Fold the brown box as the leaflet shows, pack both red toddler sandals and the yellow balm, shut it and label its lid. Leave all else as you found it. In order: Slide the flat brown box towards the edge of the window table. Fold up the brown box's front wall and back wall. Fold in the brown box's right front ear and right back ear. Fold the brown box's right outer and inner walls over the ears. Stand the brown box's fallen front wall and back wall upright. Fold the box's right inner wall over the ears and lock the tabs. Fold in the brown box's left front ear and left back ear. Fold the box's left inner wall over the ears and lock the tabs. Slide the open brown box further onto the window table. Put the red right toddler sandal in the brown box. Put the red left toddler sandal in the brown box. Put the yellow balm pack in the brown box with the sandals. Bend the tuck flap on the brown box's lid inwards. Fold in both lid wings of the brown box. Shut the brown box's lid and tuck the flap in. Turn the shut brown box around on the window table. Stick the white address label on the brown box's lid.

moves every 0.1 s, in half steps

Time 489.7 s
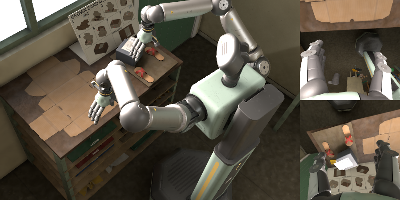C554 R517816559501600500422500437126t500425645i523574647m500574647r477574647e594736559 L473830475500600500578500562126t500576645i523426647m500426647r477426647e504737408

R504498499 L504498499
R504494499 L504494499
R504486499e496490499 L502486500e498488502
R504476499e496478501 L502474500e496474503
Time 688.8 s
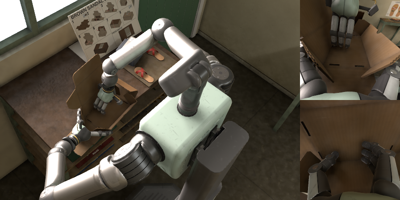C554 R469868508489599503443496418059t500461645i523538646m500538647r477538646e532754532 L460865481557520580582500442126t500598629i523400630m500406634r477408634e435804361

Ri500500502 L495498510499498501500t500502499r500505504
L495498507
Rt500499501 Lm500498499r500504503
L501500501r500505503
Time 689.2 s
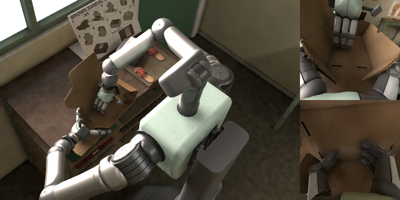C554 R469868508490599503443496418060t500460645i523538646m500538647r477538646e532754532 L459865483556521581582500443126t500600628i523400630m500408634r477413638e435804361

Lr500505503
Lr500504503
Lr500503503
Lt500496503i500501501m500501501r500499500
Lt500491507i500504503m500504503r500502501
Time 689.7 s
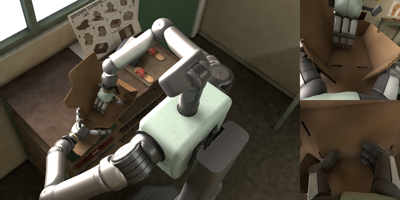C554 R469868508490599503443496418060t500460645i523538647m500538647r477538646e532754532 L459865483555521581582500443126t500599628i523400630m500406634r477416641e435804361

Lt500486509i500506505m500507504r500506502
Lt500486509i500508506m500508504r500508503
Ri500501502 Lt500488507i500510506m500508504r500510504
Lm500506504r500510505
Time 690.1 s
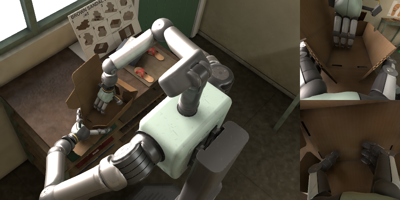C554 R469868508490599503443496418060t500460645i523538647m500538647r477538646e532754532 L459865483555521581582500443126t500588636i523406634m500414638r477420642e435804361

Lm500505503r500510504
Lt500494504i500503502m500506504r500512505
Li500504502r500512505
Ri500500501 Li500504502r500512505
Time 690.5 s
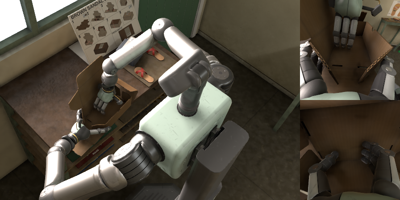C554 R469868508489599503443496418060t500460645i523539647m500538647r477538646e532754532 L458865483555521581582500443126t500585638i523411637m500418641r477423644e435804361

Lt500493504i500507503m500506503r500514506
hold
Lm500506502r500514505
Lt500492504i500505503m500507503r500516505
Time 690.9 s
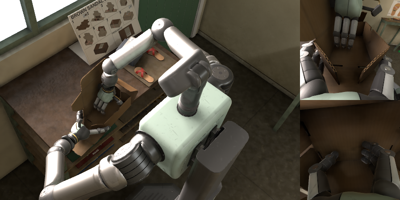C554 R469868508490599503443496418060t500460645i523538647m500538647r477538646e532754532 L458865483555521581582500443126t500582640i523417640m500423644r477426646e435804361

Lr500516505
Rt500501500 Lt500491505i500504503m500505503r500517505
Li500503502
L506502503t500490505i500503502m500505503r500517505
